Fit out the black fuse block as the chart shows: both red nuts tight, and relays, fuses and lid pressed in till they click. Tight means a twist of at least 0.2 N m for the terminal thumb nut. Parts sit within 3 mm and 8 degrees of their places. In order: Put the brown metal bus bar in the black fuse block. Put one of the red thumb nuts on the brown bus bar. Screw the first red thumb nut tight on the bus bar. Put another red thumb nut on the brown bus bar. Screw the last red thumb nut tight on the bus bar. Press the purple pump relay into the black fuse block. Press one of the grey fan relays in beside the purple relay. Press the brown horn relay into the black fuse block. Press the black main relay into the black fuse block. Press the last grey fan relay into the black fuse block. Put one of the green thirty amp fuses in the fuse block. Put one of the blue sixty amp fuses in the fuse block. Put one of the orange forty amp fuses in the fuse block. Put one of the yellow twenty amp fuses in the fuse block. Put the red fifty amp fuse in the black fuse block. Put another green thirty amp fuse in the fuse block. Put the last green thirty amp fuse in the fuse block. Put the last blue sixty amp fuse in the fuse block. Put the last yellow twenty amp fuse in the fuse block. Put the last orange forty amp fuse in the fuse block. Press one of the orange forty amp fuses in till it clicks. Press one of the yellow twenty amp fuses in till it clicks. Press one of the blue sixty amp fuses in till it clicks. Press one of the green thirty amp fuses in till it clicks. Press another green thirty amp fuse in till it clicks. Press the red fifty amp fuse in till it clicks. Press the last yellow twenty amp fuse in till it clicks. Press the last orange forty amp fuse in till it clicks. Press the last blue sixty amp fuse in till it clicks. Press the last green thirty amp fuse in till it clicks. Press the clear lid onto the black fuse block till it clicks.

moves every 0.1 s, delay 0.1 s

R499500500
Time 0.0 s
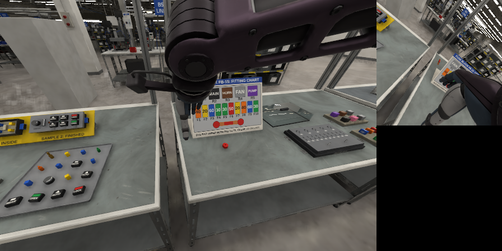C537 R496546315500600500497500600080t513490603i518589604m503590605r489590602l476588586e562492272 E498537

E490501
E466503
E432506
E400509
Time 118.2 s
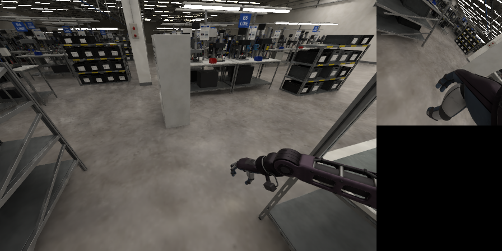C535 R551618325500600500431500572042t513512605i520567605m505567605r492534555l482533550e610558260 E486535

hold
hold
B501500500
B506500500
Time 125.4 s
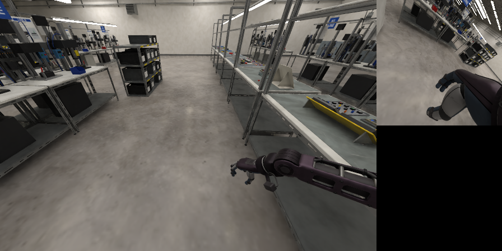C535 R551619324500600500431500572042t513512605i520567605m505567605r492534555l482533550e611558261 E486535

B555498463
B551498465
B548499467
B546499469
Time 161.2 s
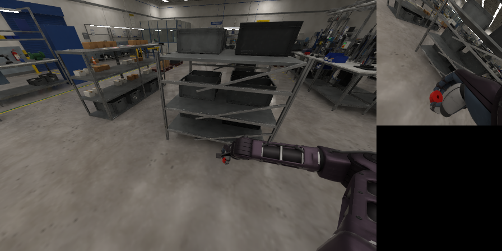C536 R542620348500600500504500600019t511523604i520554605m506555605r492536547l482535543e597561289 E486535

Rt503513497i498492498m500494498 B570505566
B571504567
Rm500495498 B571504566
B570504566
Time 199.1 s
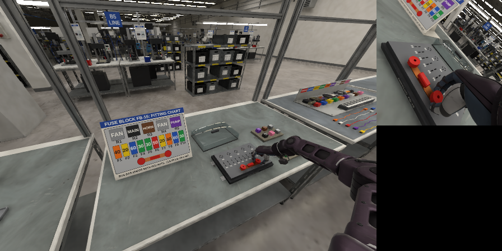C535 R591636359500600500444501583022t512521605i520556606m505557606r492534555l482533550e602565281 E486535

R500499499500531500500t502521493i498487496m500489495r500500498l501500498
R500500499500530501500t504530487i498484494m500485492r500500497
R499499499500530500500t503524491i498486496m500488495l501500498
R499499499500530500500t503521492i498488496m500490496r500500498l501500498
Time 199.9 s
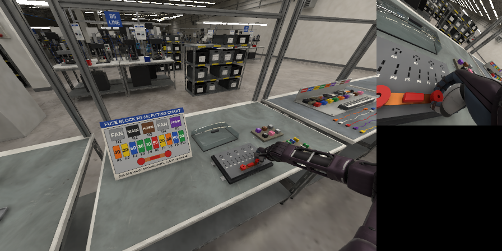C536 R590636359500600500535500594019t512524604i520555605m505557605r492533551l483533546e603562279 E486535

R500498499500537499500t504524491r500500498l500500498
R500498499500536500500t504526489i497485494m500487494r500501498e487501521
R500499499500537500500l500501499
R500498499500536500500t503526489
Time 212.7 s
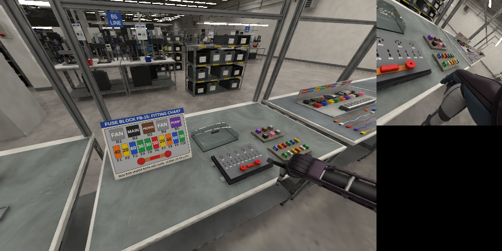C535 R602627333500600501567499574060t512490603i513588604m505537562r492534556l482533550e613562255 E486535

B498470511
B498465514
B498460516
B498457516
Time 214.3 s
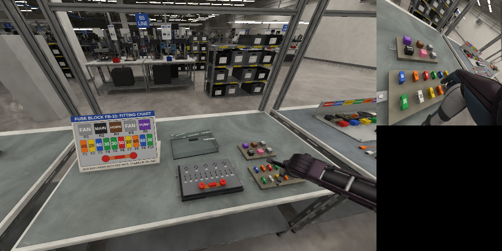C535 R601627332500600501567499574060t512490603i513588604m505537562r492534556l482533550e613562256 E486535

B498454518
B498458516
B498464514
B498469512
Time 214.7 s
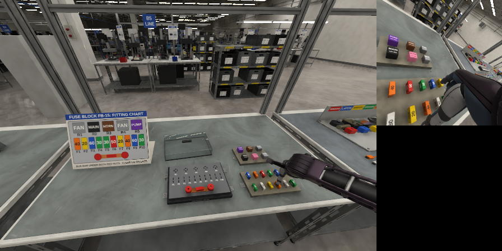C536 R601627332500600500567500574060t512490603i513588604m505537562r492534556l482533550e612562255 E486535

B498475510
B499480508
B499485505
B499491503
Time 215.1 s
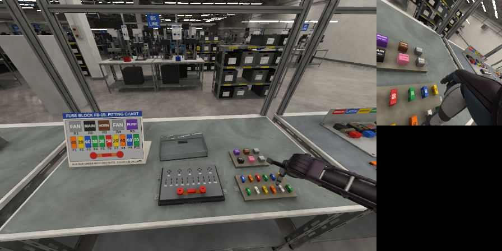C535 R601627332500600501567499574060t512490603i513588604m505537562r492534556l482533550e611562255 E486535

hold
hold
hold
hold
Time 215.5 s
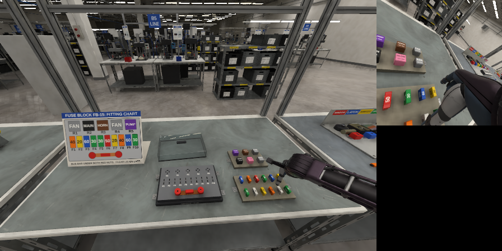C535 R601627332500600501567499574060t512490603i513588604m505537562r492534556l482533550e611562255 E486535

hold
hold
hold
hold
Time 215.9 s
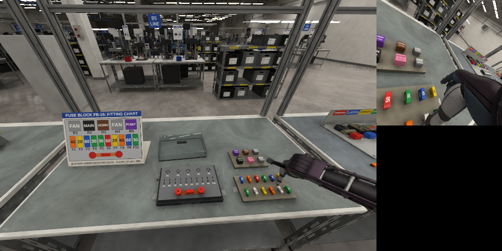C535 R601627332500600500567500574060t512490603i513588604m505537562r492534556l482533550e611562255 E486535

hold
hold
hold
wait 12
R493499509500496500500t500507501i500496501
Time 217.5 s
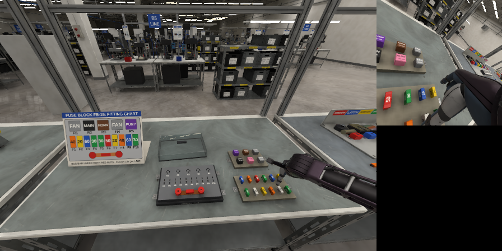C535 R601627332500600501567500574060t512490603i513588604m505537562r492534556l482533550e611562255 E486535

R486499519500491500500t500516501i500488501
R479500528500486500500t500516501i500488501
R475500534500483500500t500513500i500491499
R473500537500482500500t500506500i500492499
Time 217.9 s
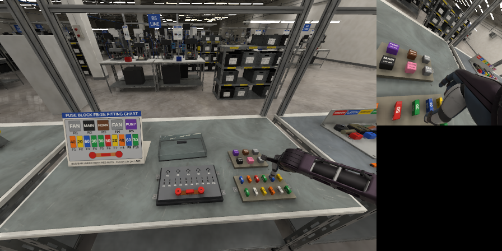C535 R593627344500600500552500585037t512506604i513575606m505537562r492534556l482533550e609560265 E486535

R473500537500482500500t500507500i500495500
R472500538500481500500i500494500
R472499538500481500500t500503500
R472499538500481500500t501512499i501487499m500500498r500500498l500500499e481494535
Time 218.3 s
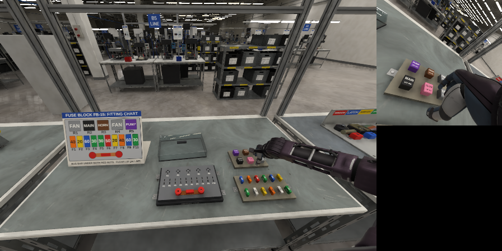C535 R582627360500600499526501596028t512512604i513568605m505537562r492534556l482533550e603558280 E486535

R473500537501482500500t500504500i500494500m500500499r500500499l500499500
R474501536501482500500t501516497i501483497m500500498r500500498l500500499
R476505533500483500500t499495500i499505500m500500501r500500501l500500501
R483514523500489500500l500500501
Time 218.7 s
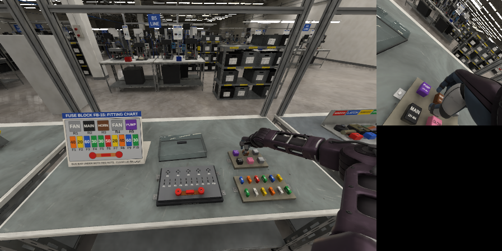C536 R571629376500600499500501600010t513523603i513555604m505537561r492534554l482533549e593558295 E486535

R491521511501494500500
R497515502t500495501m500500501
hold
hold
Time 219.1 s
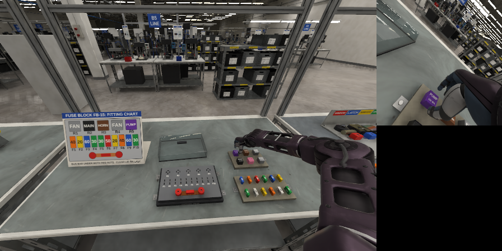C536 R569635379500600500495500600026t512513605i512565605m505537562r492534556l482533550e589561298 E486535

R499499499
hold
R499501499
R498508498
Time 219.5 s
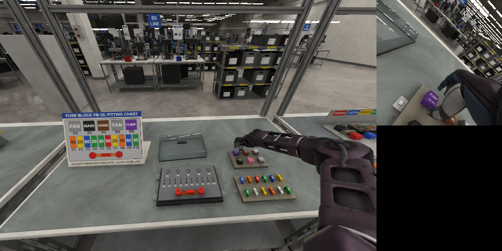C536 R569636379500600500495500600026t512513605i512566605m505537562r492534556l482533550e589561298 E486535

R497514497
R498511498
hold
hold
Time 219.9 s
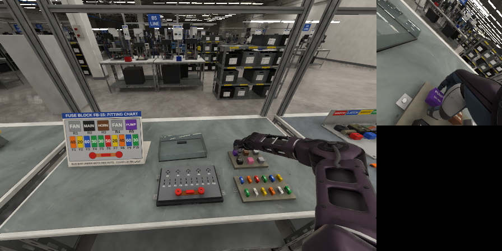C536 R569640379500600500495500600026t512513605i512566605m505537562r492534556l482533550e587563299 E486535

hold
hold
hold
R499499498
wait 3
Rt500507500i500495501
hold
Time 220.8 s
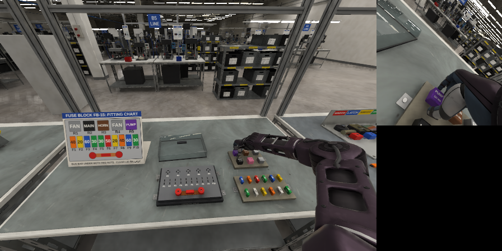C536 R568640378500600500495500600026t512513605i512566605m505537562r492534556l482533550e588563299 E486535

Rt500507499i500495500
Rt500506500i500493500
Ri500493500
Rt500504500i500494500
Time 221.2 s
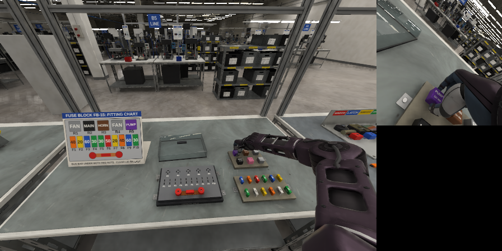C536 R569640378500600500495500600015t512521605i513559606m505537562r492534556l482533550e588563299 E486535

Rt501508498i501491498
Rt503525491i504476490m500500498r500500498l500500498
Rt505538481i507464480m500500497l501500498
Rt506540478i508462477r500500497
R499493498t505541477i508461477m500500497l501501498
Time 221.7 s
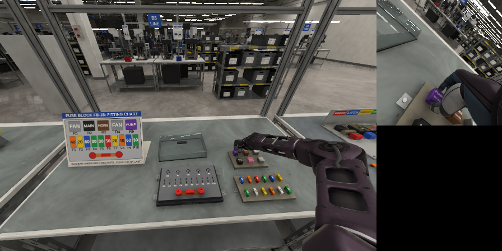C536 R569640378500600500495500600011t513523604i513556605m505537560r492534554l482533548e588563299 E486535

R499482498m500500497r500500498
R495471496t505539479i508459476r500500498l500500498
R487463491i509458475m500500497r500500498l500500498
R476468484
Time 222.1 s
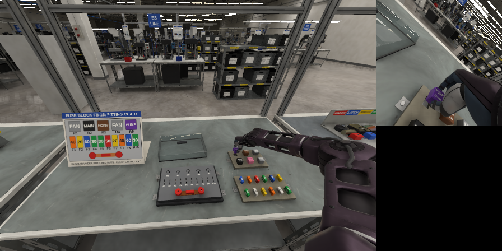C536 R566629377500600500495500600010t512525604i513559605m505537557r492534551l482533546e591558296 E486535

R464482476t506537479m500500498r500500498l500500498
R456493472m500500498r500500498
R454498470
R453500469
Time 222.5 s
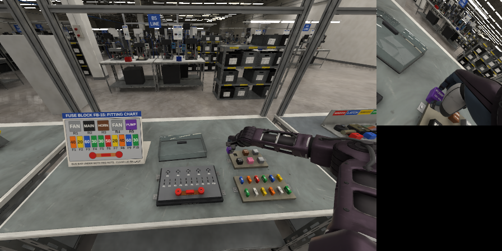C536 R549624366500600500495500600010t513525604i512558605m505537554r492534549l482533544e593557294 E486535

R453500470t505537479m500501499r500501499l500501499
R454501471
R454503471
R464511476e482499517
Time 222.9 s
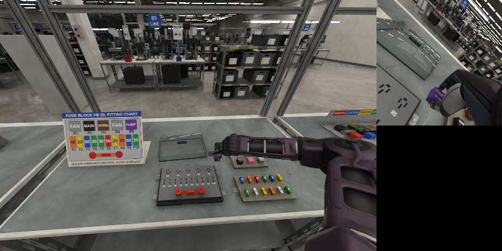C535 R530625353500600500495500600010t513525604i512559605m505538553r492534548l482534543e588559299 E486535

R478521485m500500499r500501499l500501499
R491520494
R497511498
hold
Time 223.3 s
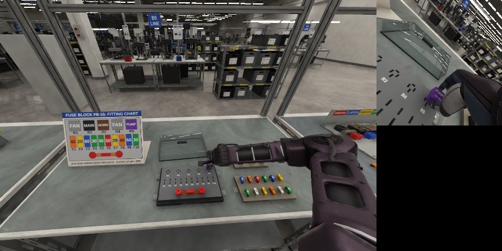C536 R524632350500600500495500600010t513525604i512559605m505538552r492535547l482535543e584560303 E486535

hold
hold
R499500497501498500500
R499501496502497501500
hold
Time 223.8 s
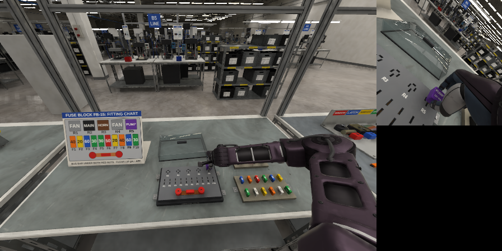C536 R524632349500600501493499600010t513525604i512559605m505538552r492535547l482535542e584560302 E486535

R499500498
R499504499
R499508499
R500506499
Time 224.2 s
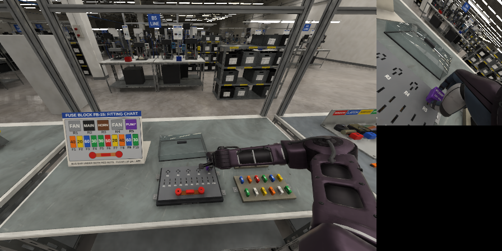C535 R524633349499600501492498600010t513525604i512559605m505538552r492535547l482535542e584562303 E486535

R500503499
Rt504536480i509457475r499501499
hold
hold
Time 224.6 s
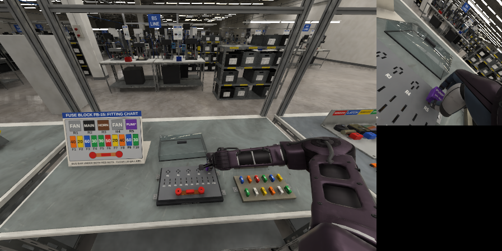C535 R524634349499600502492498600010t513526604i512559605m505538552r492536547l482535542e584562303 E486535

R500506499
R500510499
R500514500
R500517500
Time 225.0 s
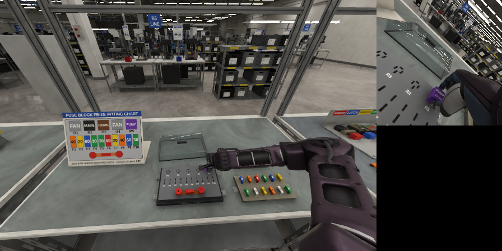C535 R524635350498600502492498600010t511526603i512559605m505538552r491536547l482535542e584563304 E486535

R500517500499500499500t507537479i509458477
hold
hold
R500507501
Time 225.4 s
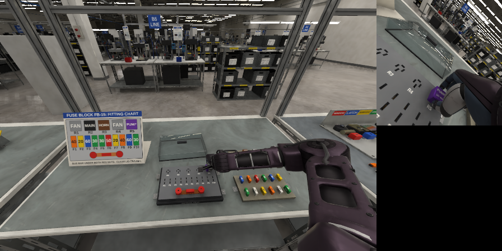C535 R524636350499600503492497600009t511527603i512560605m505538552r491536547l482535542e583564304 E486535

R500502501
R500499501
R500497501
R500497500e499495501
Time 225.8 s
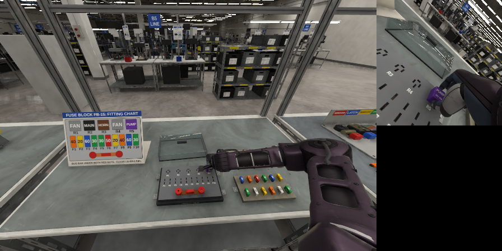C535 R524636349499600502492498600010t511526603i512560605m505538552r491536547l482535542e584563303 E486535

hold
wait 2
Rt503520492i504476493
Rt499500500i500499500
R500497500t500498500i500502500
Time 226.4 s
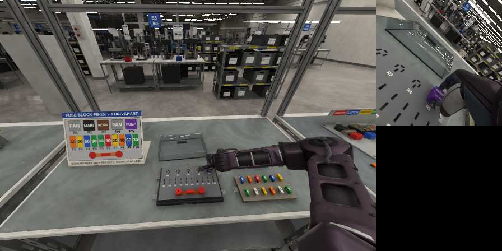C536 R524635349499600502492498600011t512525604i512560605m505538552r491536547l482535542e584562303 E486535

R501494500t500497500i500505500
R506485500t501489500i500509500m500499502r500500501l500500501
R513478502t501488500m500499506r500498505l501498504
R528481505t501490500i500502500m500498506r500499504l500499503
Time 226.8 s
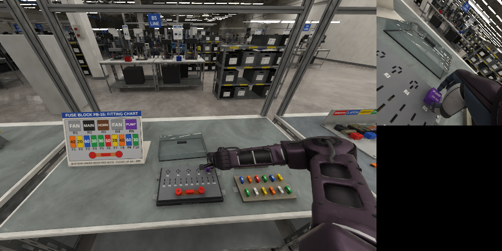C536 R526631349499600502492498600021t512518604i512566605m505537553r491536547l481535543e587559300 E486535

R542490508t500497500i500498500m500499506r500499506l501498505
R550496510499501500500m500500505r500499504l500500503
R551499510r500499504
R550500510r500500502l500500501e518498477
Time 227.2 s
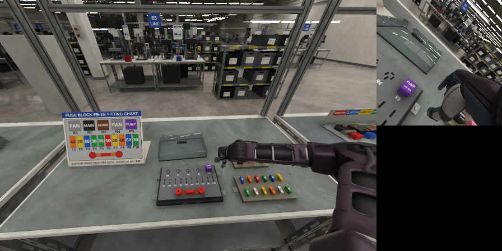C535 R544627353499600501493499600026t512512604i512566605m505536561r491534554l482533548e597558289 E486535

R549500510l500500501e515498479
R549499511500501499500r500500501e512500482
R550499510e510501485
R551499510e508501488
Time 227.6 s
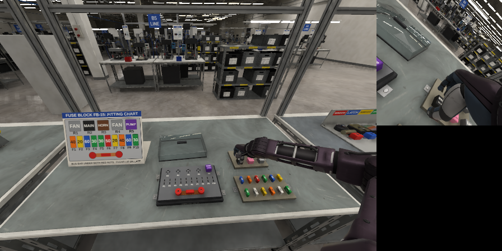C535 R566627358499600500494500600026t512512604i512566605m505536562r491534555l482534549e602558281 E486535

R549500510l501500501e505501492
R549500511e503500496
R548501511499501499500
R541511508l500499500
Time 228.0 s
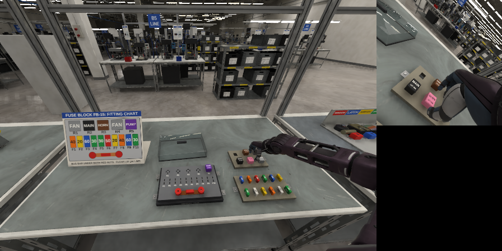C535 R588627363499600500494500600026t512512604i512566605m505536562r491534556l482533550e603558279 E486535

R531522506
R517527504
R505525501
R500515499
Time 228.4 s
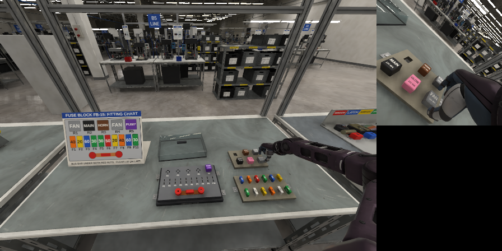C536 R600637365500600499495501600026t512512604i512566605m505536562r491534556l482533550e600561284 E486535

hold
hold
hold
hold
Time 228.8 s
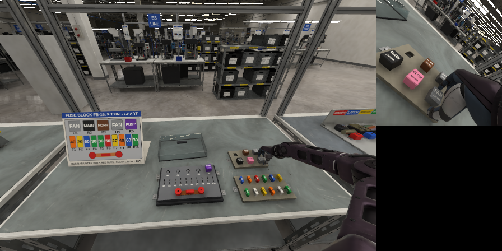C535 R600639365500600500495500600026t512512604i512566605m505536562r491534556l482533550e600562284 E486535

hold
R497499499
hold
hold
R498499499
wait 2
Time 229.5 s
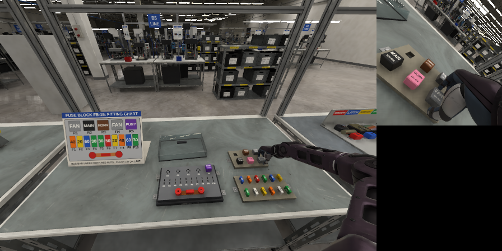C535 R599639365500600499495500600026t512512604i512566605m505536562r491534556l482533550e600562285 E486535

R498499499t500505500i500495500
R497499500
Ri500495500
Rt500504500i500495500
Ri500495500
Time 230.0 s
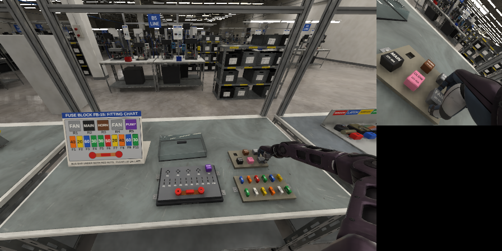C536 R599639366500600499495501600019t512517604i512561605m505536562r491534556l482533550e600562285 E486535

Rt500503500i500495500
Rt500503500i500495500
R498497499t500503500i500499500
R498488498t501507499i502491498r500500499
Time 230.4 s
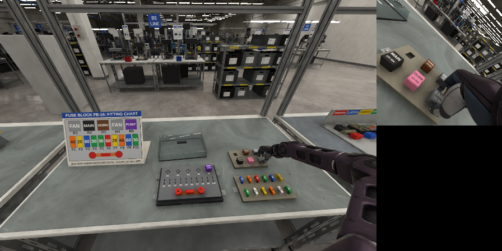C536 R599639366500600499495501600015t512519604i512557606m505536562r491534556l482533550e600562285 E486535

R497477498t502523493i504476491m500500498r500500498l500501498
R489467497t504536483i507464480m500500497r500500497l501500498
R478462495t505540480i508463478
R463473492t505540479i508462477m500500497r500500498l501501498
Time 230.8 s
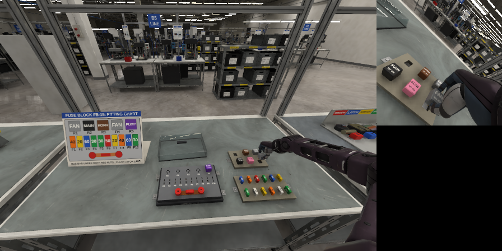C535 R594627365500600500495500600012t513521604i513555605m505536559r491534553l482533548e603558279 E486535

R451488490r500500498l501500498
R446497490m500500497r500500498
R445500489i508460476r500500498l500500498
R445500489
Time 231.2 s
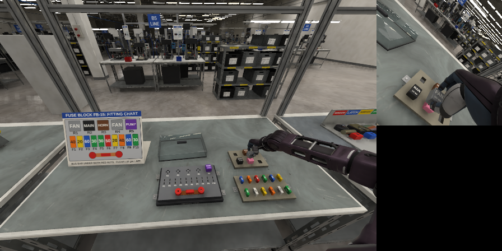C535 R573624360500600500495500600011t512523604i513557605m505536556r492533551l483533546e603557280 E486535

R445499489t505537481m500500498r500500498l500500498
R444500489
R445500490
R446500489t506537481m500501498r500501498l500501499e482498525
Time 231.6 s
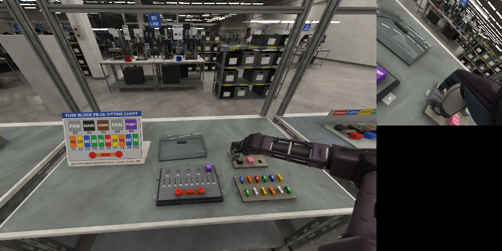C535 R550624356500600500495501600011t512523604i513557605m505536555r492533549l482533544e597558289 E486535

R445499489e478497528
R445499489e473498529
R445500489e471499529
R446501489e466501530
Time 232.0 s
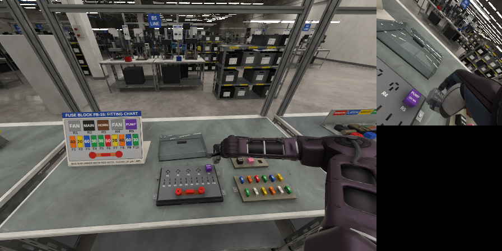C536 R526624352500600499495501600011t513523604i513557605m505537553r492534548l482534543e586556301 E486535

R450505490
R466516492
R482524495
R494517498501500501500
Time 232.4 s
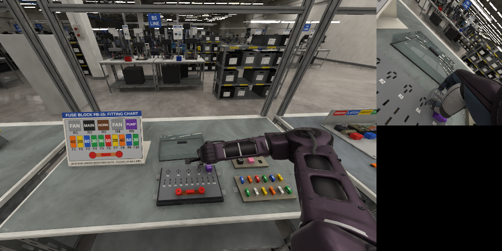C536 R511630349500600499495501600011t513523604i513557605m505537553r492534548l482534543e574561310 E486535

hold
hold
hold
hold
hold
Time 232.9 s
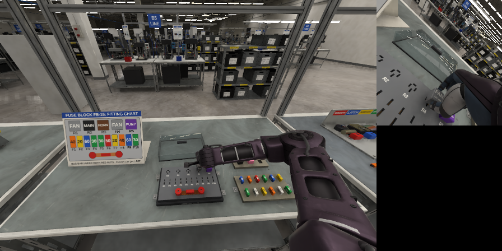C536 R511631349499600500495500600011t513523604i513557605m505537553r492534548l482534543e574562310 E486535

R501500499
hold
hold
hold
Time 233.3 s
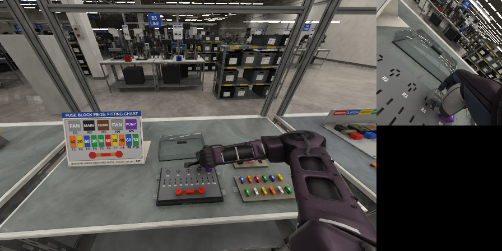C536 R511632349499600500495500600011t513523604i513557605m505537553r492534548l482534543e574562310 E486535

R499500500501500500500
R499502500502500500500
R499506499
R499508498
R499506499
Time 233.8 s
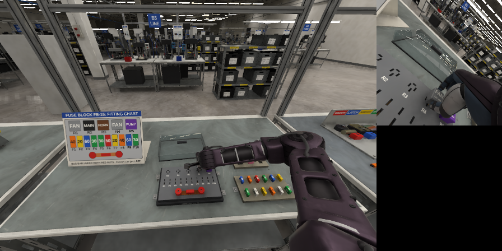C536 R511633349499600502495498600011t513523604i513557605m505537553r492534548l482534543e574563310 E486535

hold
hold
R500506499
R500510499500500500500
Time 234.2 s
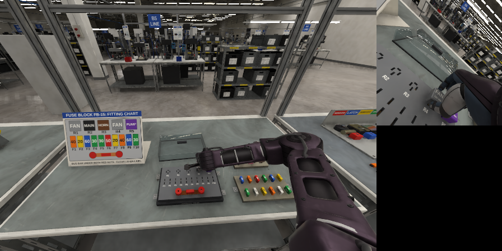C535 R511634349499600502495498600011t513523604i513557605m505537553r492534548l482534543e574564310 E486535

R500514500e497505501
R500518500e495506502
R500517500t505538480r500501499l500501499
hold
